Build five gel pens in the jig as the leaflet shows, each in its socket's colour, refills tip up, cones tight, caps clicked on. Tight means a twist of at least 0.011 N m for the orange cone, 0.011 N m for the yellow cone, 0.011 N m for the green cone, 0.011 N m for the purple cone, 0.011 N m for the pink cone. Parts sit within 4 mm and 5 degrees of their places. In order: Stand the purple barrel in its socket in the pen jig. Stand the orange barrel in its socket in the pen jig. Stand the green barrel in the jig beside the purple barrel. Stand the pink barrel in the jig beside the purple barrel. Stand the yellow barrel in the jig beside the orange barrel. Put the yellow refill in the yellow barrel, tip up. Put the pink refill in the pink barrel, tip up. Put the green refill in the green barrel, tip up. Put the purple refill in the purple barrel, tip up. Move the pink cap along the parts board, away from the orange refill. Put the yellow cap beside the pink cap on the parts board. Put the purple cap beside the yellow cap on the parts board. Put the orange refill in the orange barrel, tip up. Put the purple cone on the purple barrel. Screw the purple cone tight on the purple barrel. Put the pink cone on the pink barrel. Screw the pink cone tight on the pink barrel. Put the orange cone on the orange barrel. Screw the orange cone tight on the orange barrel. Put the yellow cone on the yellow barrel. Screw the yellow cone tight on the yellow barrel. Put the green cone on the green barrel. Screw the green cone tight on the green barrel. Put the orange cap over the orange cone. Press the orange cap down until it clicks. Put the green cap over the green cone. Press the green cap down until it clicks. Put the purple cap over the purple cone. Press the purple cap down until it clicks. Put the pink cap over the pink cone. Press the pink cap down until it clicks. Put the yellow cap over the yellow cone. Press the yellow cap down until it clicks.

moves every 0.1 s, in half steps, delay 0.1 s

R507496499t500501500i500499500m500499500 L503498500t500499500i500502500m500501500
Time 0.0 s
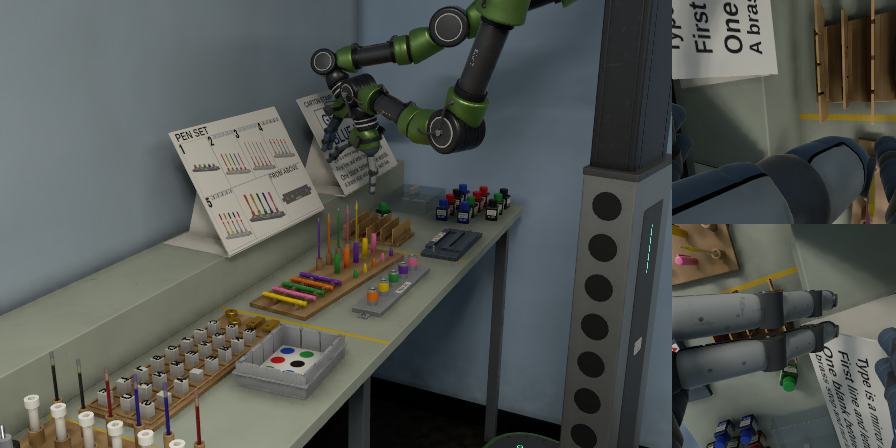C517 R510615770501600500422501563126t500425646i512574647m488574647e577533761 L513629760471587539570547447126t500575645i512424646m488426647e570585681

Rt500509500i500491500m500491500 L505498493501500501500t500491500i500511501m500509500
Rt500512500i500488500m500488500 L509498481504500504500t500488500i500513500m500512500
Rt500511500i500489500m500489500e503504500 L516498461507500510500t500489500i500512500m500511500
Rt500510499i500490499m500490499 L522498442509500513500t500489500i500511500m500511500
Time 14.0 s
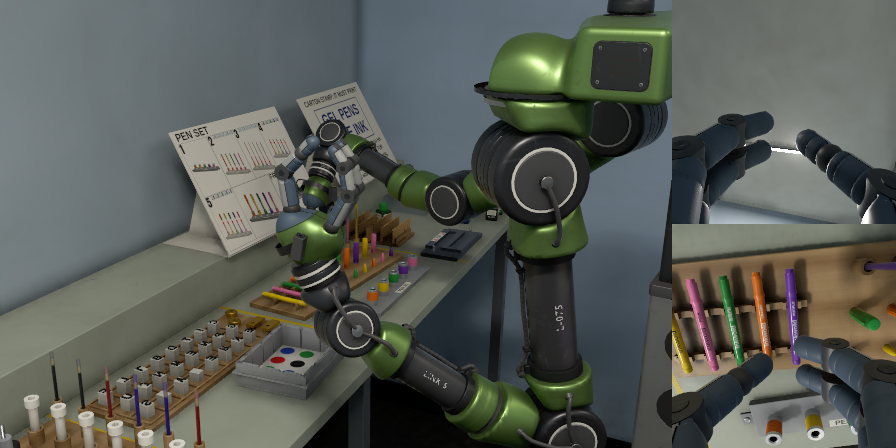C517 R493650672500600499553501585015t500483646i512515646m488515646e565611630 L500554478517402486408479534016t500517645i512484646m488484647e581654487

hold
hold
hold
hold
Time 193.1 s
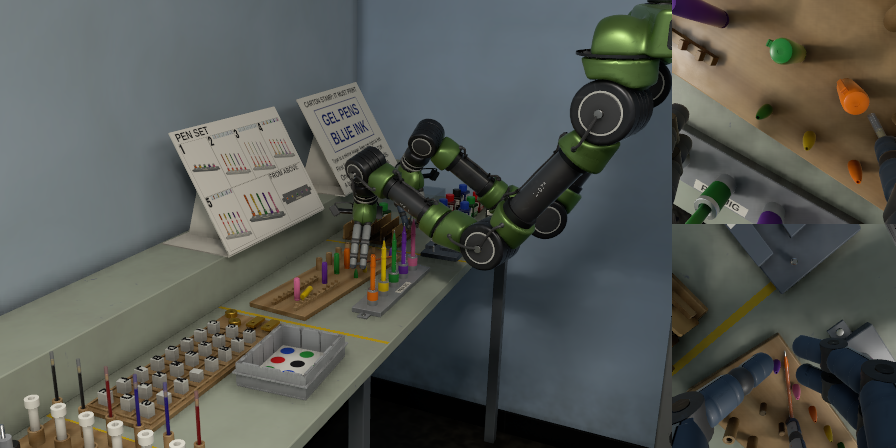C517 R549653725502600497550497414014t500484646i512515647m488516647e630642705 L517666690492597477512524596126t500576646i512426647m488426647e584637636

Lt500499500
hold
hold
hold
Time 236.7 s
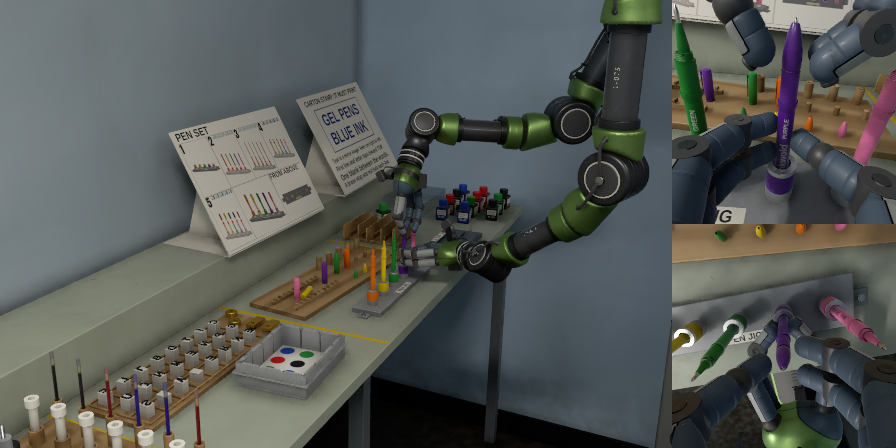C517 R543643683500600501543499590017t500482645i512516647m488516647e637583700 L544660683412517544545500589007t500512646i512488646m488489647e631592599

R504498504514358501500
R504498502522360507500
R504498502529360514500 Lt500495498i500502500
R507498502530362521500
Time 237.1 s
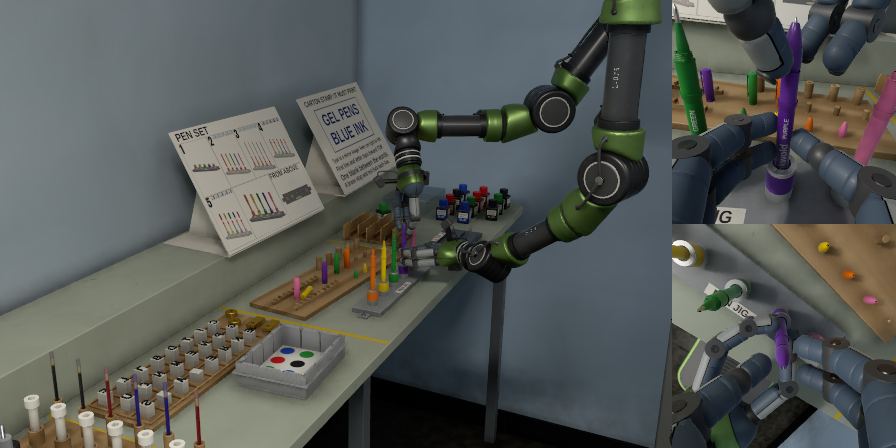C517 R543643684495600507463492593017t500482646i512516647m488516647e626576699 L544660683412517544545500589007t500512646i512488646m488489647e632592599

R507498505526362525500
R505500506517362528500
R502500509509360522500
R500500508504360513500
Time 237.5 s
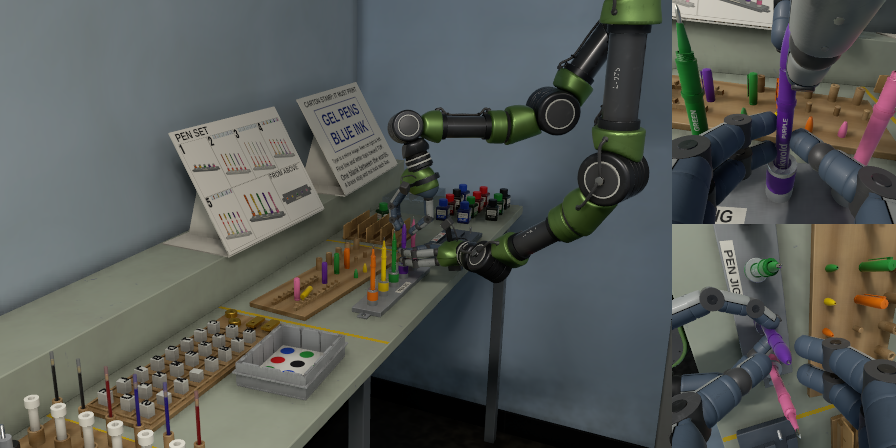C517 R543643685476596511415474545017t500482645i512516647m488516647e628578695 L544660683412517544545500589007t500512645i512487647m488489647e632592599

R495498507504358499500
R491498502508358488500
R490496498515360478500 Li500504499
R492498494524362476500
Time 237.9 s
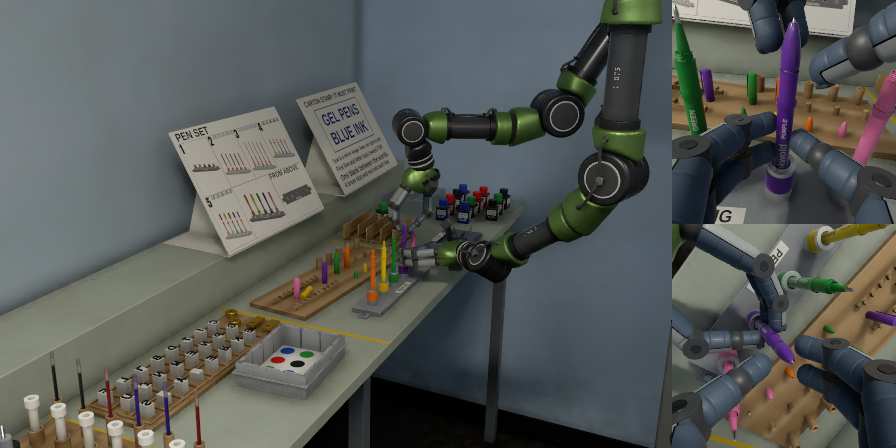C517 R542643686469595489411467468017t500482646i512516647m488516647e629578695 L544660683412517544545500589007t500512645i512487647m488488647e631592599

R493496493531364477500
R496496490535362485500
R499496490533362492500
R502498490526360498500
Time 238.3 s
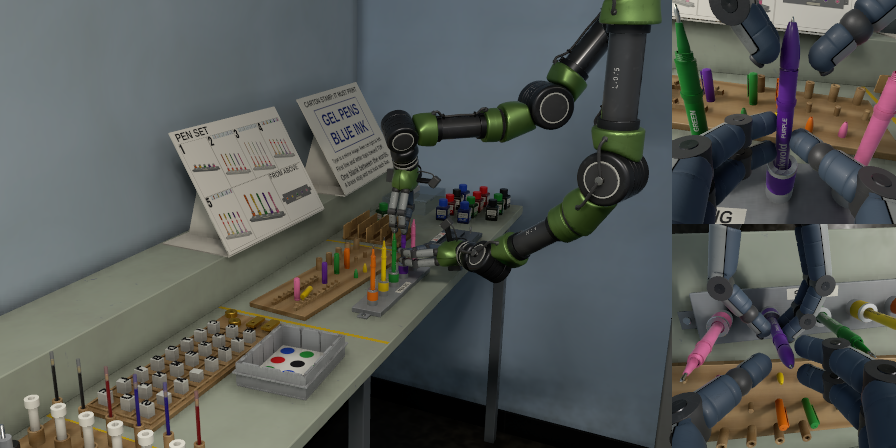C517 R541643685496599488469488406017t500482645i512516647m488516647e622573690 L544660683412517544545500589007t500512645i512488647m488488647e632592599

R505498493517358504500
R506498495508358503500
R507498496503358503500
R507498496500358503500
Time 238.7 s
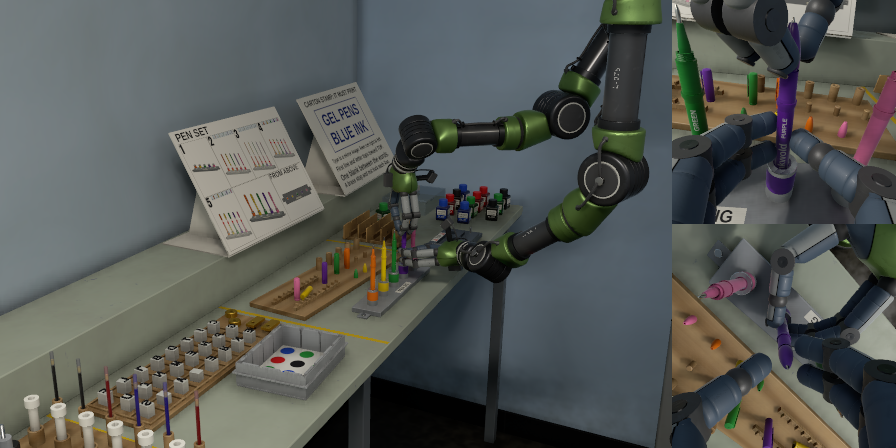C517 R541643683501600499548499412017t500482645i512516647m488516647e632579689 L544660683412517544545500589007t500512645i512488647m488488647e631592599

R507500496498366504500
R507500496498382504500
R506498497498412504500
R504498499498448504500
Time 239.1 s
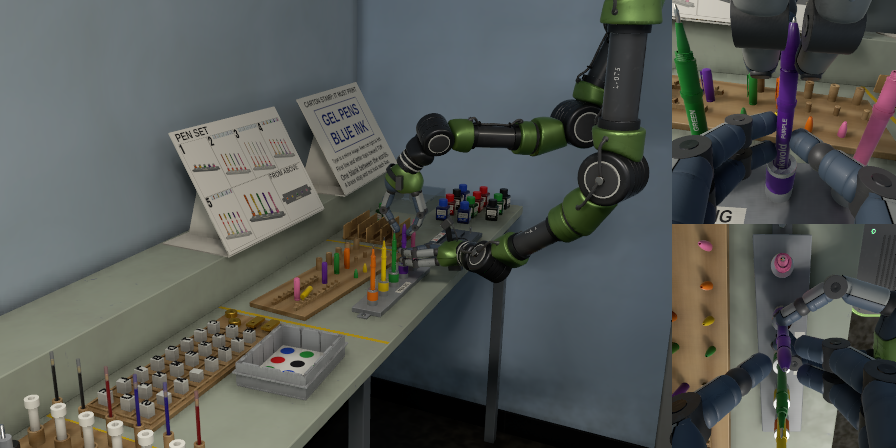C517 R542643683501600501596499472017t500482645i512516647m488516647e643585694 L544660683412517544545500589007t500512645i512488647m488488647e631592599

hold
hold
hold
hold
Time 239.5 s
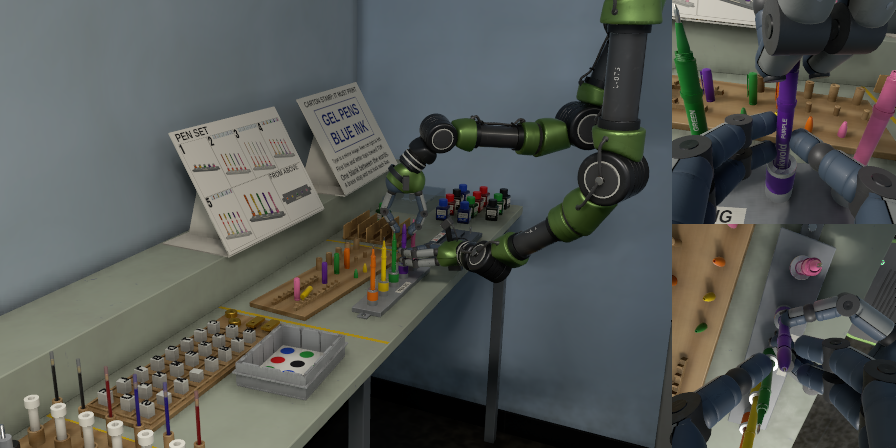C517 R542643682500600501600500495017t500482645i512516647m488516647e645586695 L544660683412517544545500589007t500512645i512488647m488488647e631592599

R504498499499500499500t500505500i500495500m500495500
hold
R503498497499500499500t500505500i500495500m500495500
Rt500505500i500495500m500494500
Rt500505500i500495500m500495500
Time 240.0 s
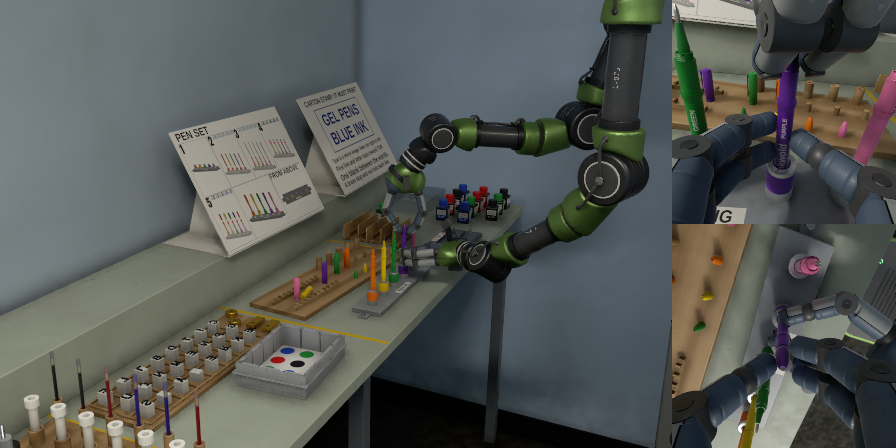C517 R542643682500600500600500495008t500487646i512512647m488512647e645586695 L544660683412517544545500589007t500512645i512488647m488488647e631592599

Rt500505500i500495500m500494500
Rt500502499i500498499m500499499
R503500500500506500500t500504498i500496498m500498499
R501498501500530500500i500495497
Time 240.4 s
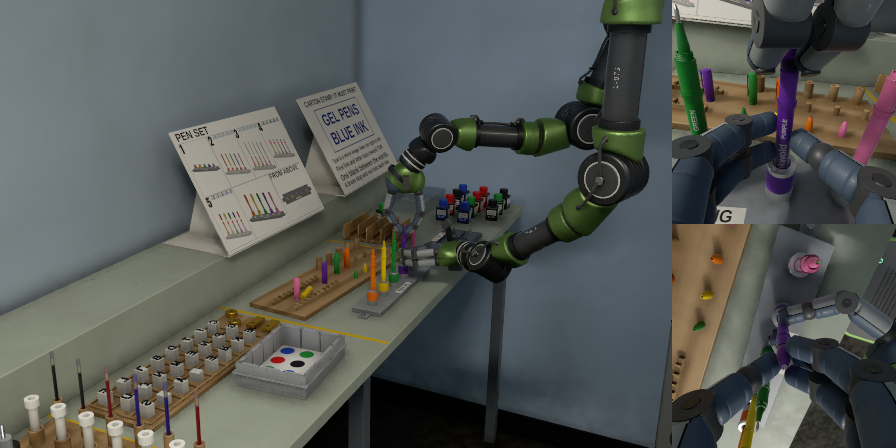C517 R542643682500600500600500495002t500489646i512510648m488507647e645586695 L544660683412517544545500589007t500512645i512488647m488488647e631592599

R499498501500562500500t500506498i500494498m500497499
R496498501499598499500t500505498
R494498503500624500500
R496498504501638499500
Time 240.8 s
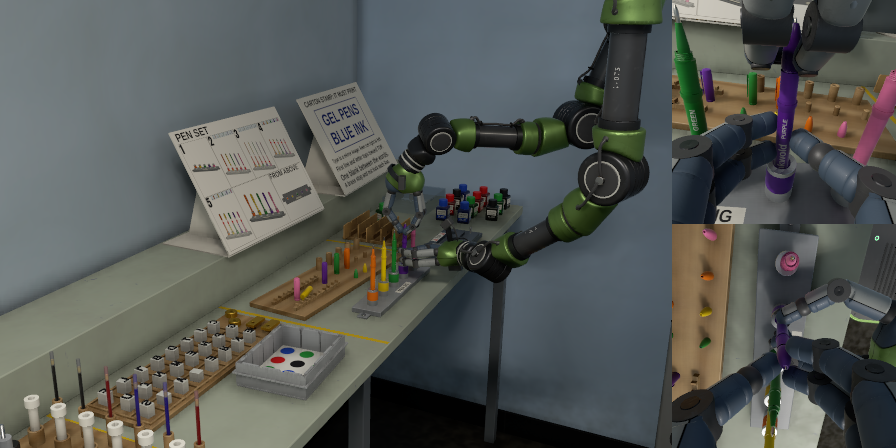C517 R542643682501600499594499466000t500490645i512510647m488505646e643585694 L544660683412517544545500589007t500512645i512488647m488488647e631592599

R497498506503644500500
R498496507500644497500
R502498509494644497500
R504498510483642496500 Lt500496499i500504498
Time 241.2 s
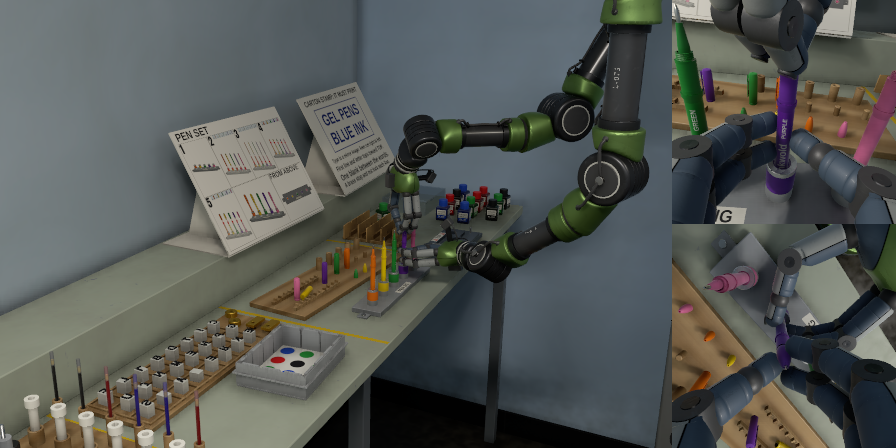C517 R541643683500600498541498409000t500490645i512510647m488504645e631579689 L544660683412517544545500589007t500512645i512488647m488488647e631592599

R508498512473642500500
R511498512469640507500
R515500511467640514500
R517500506472638520500
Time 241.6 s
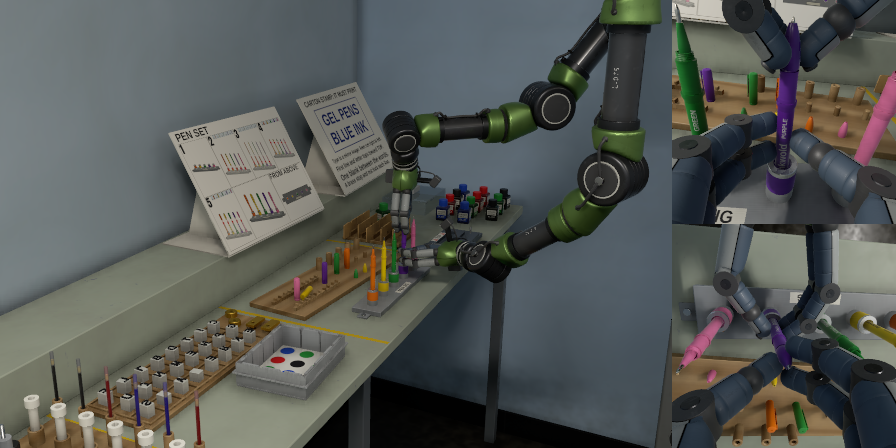C517 R541643684493599486461485409000t500491645i512510647m488504645e623573691 L544660683412517544545500589007t500512646i512488647m488488647e632592599

R517500504479640522500
R514500498489642515500
R512498495497642506500
R507498493498642491500
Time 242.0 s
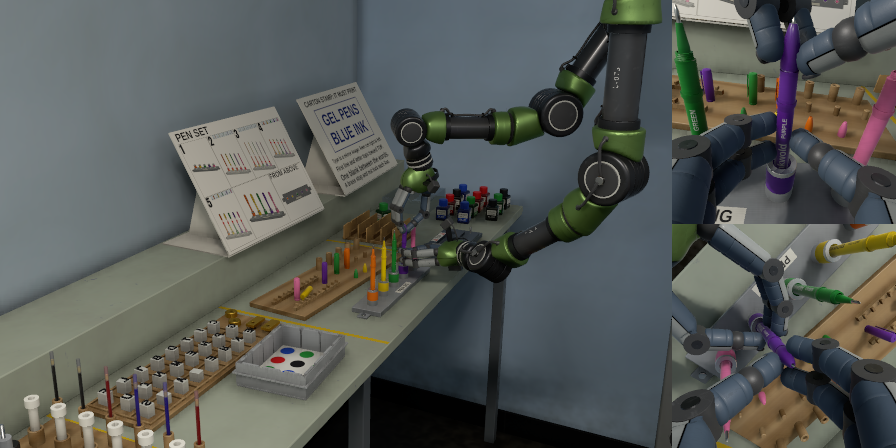C517 R543643685470595489411468468000t500491645i512510648m488504645e630578695 L544660683412517544545500589007t500512646i512488647m488488647e632592599

R505498493497642481500
R502498496488640473500
R502496496480640469500
R501496499473638473500t500502500
